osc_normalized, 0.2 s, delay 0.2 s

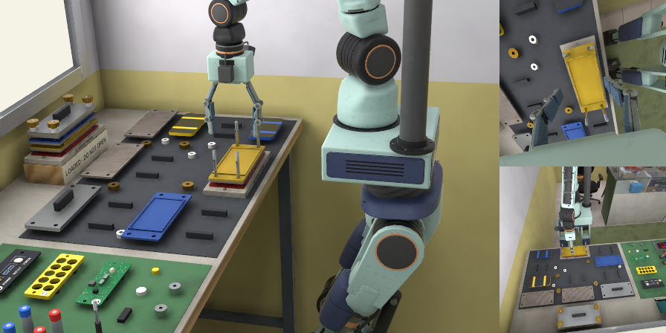R 345 -17 114, 1 0 -100, -100 -2 -1, 96. Base. Camera -194 1584 776, 27 -87 -41, -96 -28 -5

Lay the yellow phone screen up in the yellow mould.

[0.187, -0.213, -0.010, -0.007, 0.013, 0.000, -0.24, 0.000, 0.000, 0.000]
